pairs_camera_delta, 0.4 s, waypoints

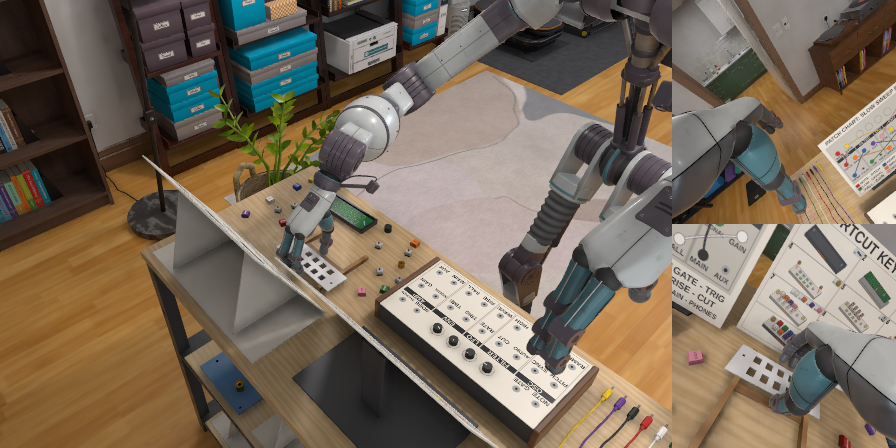R -60 74 1287, 0 77 64, -75 42 -51, 60, tips 21 18 154, 34 99 155, 9 99 154. L 267 95 575, 1 75 66, 86 -35 38, 119, tips 22 14 152, 30 -130 154, 6 -130 154. Base. Camera 936, -1 -75 -66

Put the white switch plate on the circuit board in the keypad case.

R: position x=-11 y=+15 z=-1 rotation rx=-0.1 ry=-0.1 rz=+0.1 grip=+1 thumb thumb_x=+0 thumb_y=-1 thumb_z=+0 index index_x=+0 index_y=+0 index_z=+0 middle middle_x=+0 middle_y=+0 middle_z=+0 | L: position x=+0 y=+0 z=+0 | base forward=+0 left=+0 turn_left=+0.0
